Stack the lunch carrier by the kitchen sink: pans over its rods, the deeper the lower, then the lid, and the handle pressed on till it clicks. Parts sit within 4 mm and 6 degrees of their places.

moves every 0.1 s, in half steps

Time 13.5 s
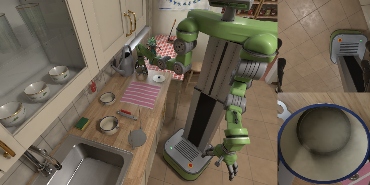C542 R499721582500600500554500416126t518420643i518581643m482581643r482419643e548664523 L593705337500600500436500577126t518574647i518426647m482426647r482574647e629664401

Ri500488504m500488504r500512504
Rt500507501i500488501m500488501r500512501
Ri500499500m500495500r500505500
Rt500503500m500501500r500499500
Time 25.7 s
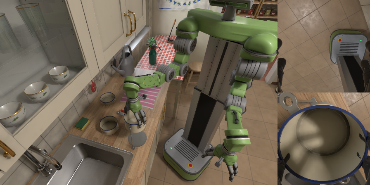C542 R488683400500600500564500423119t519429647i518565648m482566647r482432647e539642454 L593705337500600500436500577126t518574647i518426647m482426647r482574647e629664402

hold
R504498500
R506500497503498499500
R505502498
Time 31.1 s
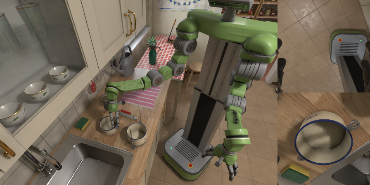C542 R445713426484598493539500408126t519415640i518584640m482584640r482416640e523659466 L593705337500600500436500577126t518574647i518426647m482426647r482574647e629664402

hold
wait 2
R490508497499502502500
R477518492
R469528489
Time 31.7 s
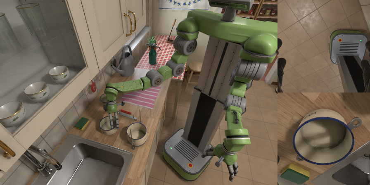C542 R442715425484598493538500408126t519415640i518584640m482584640r482416640e521659465 L593705337500600500436500577126t518574647i518426647m482426647r482574647e629664402

R468532487500502500500
R476536489
R488534493500500500500
R496530500
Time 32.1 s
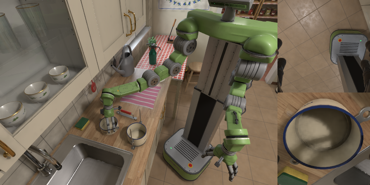C542 R437721422484599493538500407126t519415640i518584640m482584640r482416640e516657462 L593705337500600500436500577126t518574647i518426647m482426647r482574647e629664402

R502524501
R502518501
R503514502
hold
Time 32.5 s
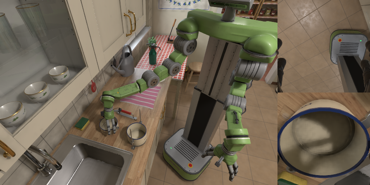C542 R437727422484598493538500407126t519415640i518584640m482584640r482416640e515658462 L593705337500600500436500577126t518574647i518426647m482426647r482574647e629664402

hold
hold
R502498501
Rt500503503i500497502m500498502r500502502
Rt500509506i500491505m500492505r500507505
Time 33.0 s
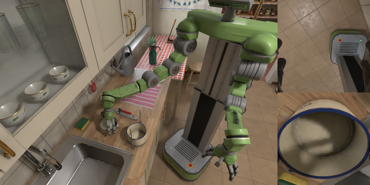C542 R437727422484598493538500407126t519417642i518583641m482584641r482416641e515658462 L593705337500600500436500577126t518574647i518426647m482426647r482574647e629664402

Rt500513506i500488506m500488506r500511506
Rt500512504i500488505m500487505r500513505
Rt500508501i500490502m500488502r500513502
Rm500493501r500507501
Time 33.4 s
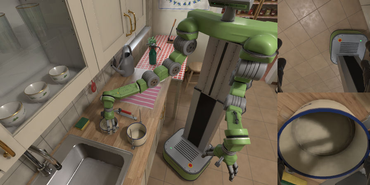C542 R437727422484598493538500407123t519431647i518570646m482569646r482430646e515658462 L593705337500600500436500577126t518574647i518426647m482426647r482574647e629664402

Rt500498499i500501500m500495500r500500501
Rt500495499i500493502m500494502r500508502
Rt500503502i500480505m500482504r500521505
Rt500513504i500468504m500470504r500533504
R502494501t500515504i500468504m500469503r500534504
R503478502m500470503r500535504
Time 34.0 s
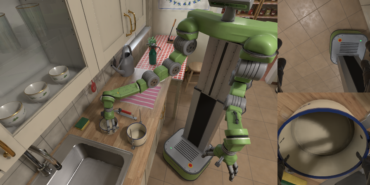C542 R437727422484599493538499407120t519430647i518566647m482565647r482431646e515658462 L593705337500600500436500577126t518574647i518426647m482426647r482574647e629664402

R504456500502502501500r500534504
R516434493500512500500
R527418485500524500500
R537410480500534500500
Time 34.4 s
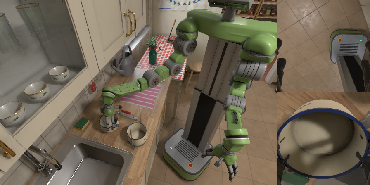C542 R439716421483598494530500405120t519430647i518566647m482565647r482431646e518657462 L593705337500600500436500577126t518574647i518426647m482426647r482574647e629664402

R542410475501538498500
R544418475501538498500
R544422475501538498500
R548432476501540498500
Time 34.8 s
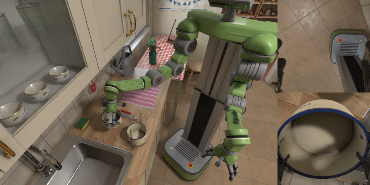C542 R448699416483598499504500400120t519430647i518566647m482565647r482431646e522653458 L593705337500600500436500577126t518574647i518426647m482426647r482574647e629664402

R548438476501540498500
R552446477501540498500e518470480 Le499502497
R554452478501540498500
R556458479501540498500
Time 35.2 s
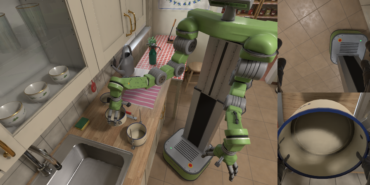C542 R457688411483599504476500403120t519430647i518566647m482565647r482431646e526648455 L593705337500600500436500577126t518574647i518426647m482426647r482574647e629664401

R556462479499540497500
R557466480499540497500
R557470480501540498500
R557474480501538498500
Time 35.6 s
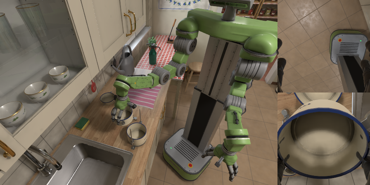C542 R469681407486599508450500414120t519430647i518566647m482565647r482431646e531645452 L593705337500600500436500577126t518574647i518426647m482426647r482574647e629664401

R557474480500538500500
R554478482500536500500
R550484485500534500500
R543490485501530498500
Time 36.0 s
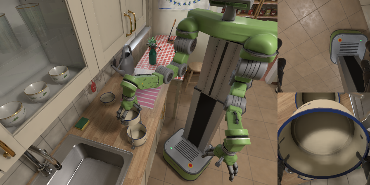C542 R480677402488599511429499429120t519430647i518566647m482565647r482431646e536642450 L593705337500600500436500577126t518574647i518426647m482426647r482574647e629664401

R536498488501528498500
R531506490500524500500
R527514492502520501500
R521518496502514501500
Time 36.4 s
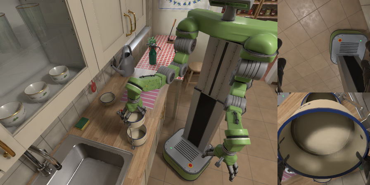C542 R486678400490598514418500443120t519430647i518566647m482565647r482431646e539642448 L593705337500600500436500577126t518574647i518426647m482426647r482574647e629664401

R514522499501510498500
R507522499t499512503r500535504
R503516502500502500500
R501508503
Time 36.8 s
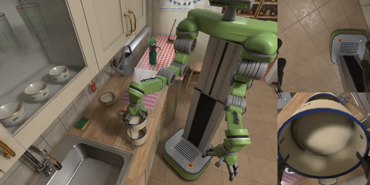C542 R488683399491598515415501447120t519430647i518566647m482565647r482431646e539645448 L593705337500600500436500577126t518574647i518426647m482426647r482574647e629664401

hold
Re505472507
hold
hold
R501500503499500502500
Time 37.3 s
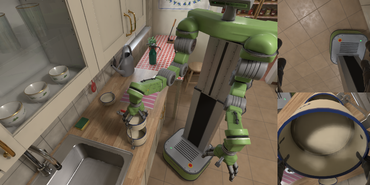C542 R488683399491598515415500447120t519430647i518566647m482565647r482431646e539645448 L593705337500600500436500577126t518574647i518426647m482426647r482574647e629664401

R499502502
R501504503499500502500
R501502503e500500500
R501504503e500498500
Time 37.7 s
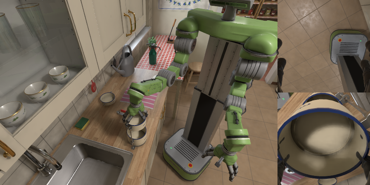C542 R488684399490598515415499447120t519430647i518566647m482565647r482431646e539646448 L593705337500600500436500577126t518574647i518426647m482426647r482574647e629664401

R501506503e498498499
R502512504e500504500
R502510504e500504500
R501506503e498504499
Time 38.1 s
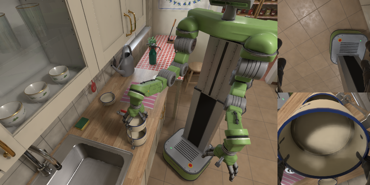C542 R488687399490598515415499447120t519430647i518566647m482565647r482431646e540647448 L593705337500600500436500577126t518574647i518426647m482426647r482574647e629664402

Re497500498
hold
hold
R502526504e500514500
R503556502e504528505
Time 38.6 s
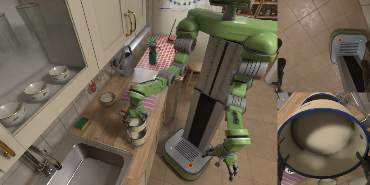C542 R487689399490598515415499447120t519430647i518566647m482565647r482431646e540648449 L593705337500600500436500577126t518574647i518426647m482426647r482574647e629664402

R503572502
R502566501
R501552503
R502534504
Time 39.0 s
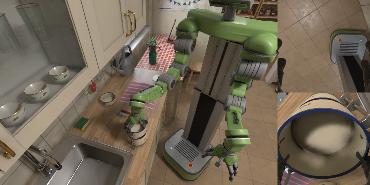C542 R488703399490598515415500447120t519430647i518566647m482565647r482431646e541656449 L593705337500600500436500577126t518574647i518426647m482426647r482574647e629664401

R502520504
R502514504
R501506503
Rr500536504
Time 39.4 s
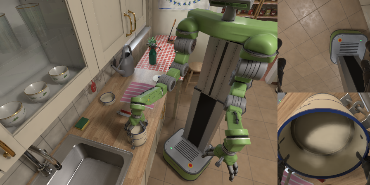C542 R488706399490598515415499447120t519430647i518566647m482565647r482431646e541658450 L593705337500600500436500577126t518574647i518426647m482426647r482574647e629664401

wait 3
Rt500509502i500477503m500478503r500527504
R501498503t500503501i500492502m500493502r500509503
Rt500499500i500501500m500501500r500499500
Rt500499500i500501500m500501500r500499500
Rt500499500i500501500m500501500r500499500
R501494503t500498501i500501501m500502501r500499501
R501478503t500495500i500505500m500507500r500495500
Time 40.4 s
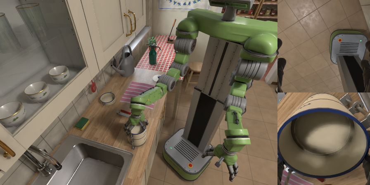C542 R488705399490598515415499447126t519426646i518570647m482569647r482427646e541658450 L593705337500600500436500577126t518574647i518426647m482426647r482574647e629664401

R502458505t500490495i500513495m500514495r500489495
R506446522503492502500t500489493i500514493m500514493r500489494
R508446543507482504500t500493495i500510494
R510450563509474505500
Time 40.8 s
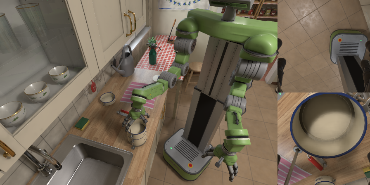C542 R488695404486598516420499440126t519415640i518584641m482583641r482416641e543654452 L593705336500600500436500577126t518574647i518426647m482426647r482574647e629664401

R509458581509468505500r500499499
R500472590509464505500
R484486592507462504500t500501500
R471498592503462502500
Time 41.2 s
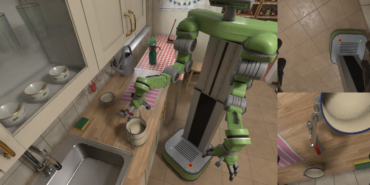C542 R487690422479597515438498421126t519415640i518585640m482584640r482416640e550653465 L593705337500600500436500577126t518574647i518426647m482426647r482574647e629664401

R459506592503462499500
R451512594502462497500
R445516593500462496500
R443520592498462495500
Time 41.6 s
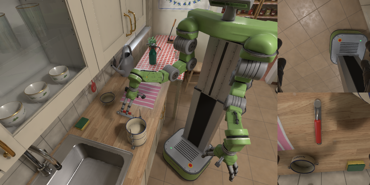C542 R478692438478597509459499409126t519416640i518585640m482584640r482416640e551657475 L593705337500600500436500577126t518574647i518426647m482426647r482574647e629664401

R442524591498462495500
R440524590500462496500
R438526589501462498500
R437528586501462498500
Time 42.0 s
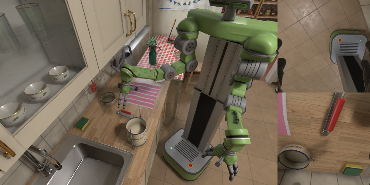C542 R464698459480598502489500401126t519416640i518585640m482584640r482416640e547659481 L593705337500600500436500577126t518574647i518426647m482426647r482574647e629664401

R437532586501462498500
R437532584501462498500
R437534584500462500500
R435536583500462500500
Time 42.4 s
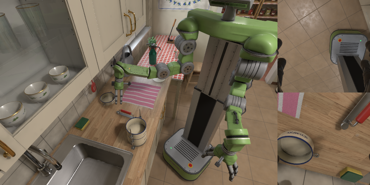C542 R450706476482598496517499401126t519416640i518585640m482584640r482416640e538659486 L593705337500600500436500577126t518574647i518426647m482426647r482574647e629664401

R436536581502462501500
R439534576502466501500
R445532568501468503500
R452528560501472503500
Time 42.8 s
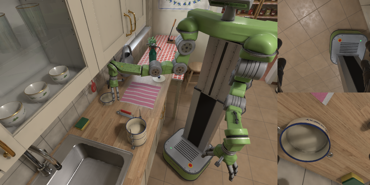C542 R438713491484598492541499409126t519416640i518585640m482584640r482416640e526658492 L593705337500600500436500577126t518574647i518426647m482426647r482574647e629664401

R460524551502476501500
R467518541502480501500
R475514532501484503500
R483510522501488503500e477504512 Le498498499
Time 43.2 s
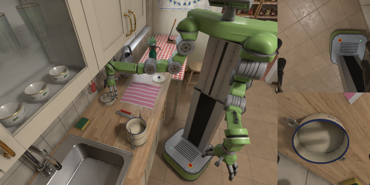C542 R431717499485598491552500414126t519416640i518585640m482584640r482416640e518655497 L593705337500600500436500577126t518574647i518426647m482426647r482574647e629664401

R489504515500492500500
R496500507500496500500
hold
R504500500
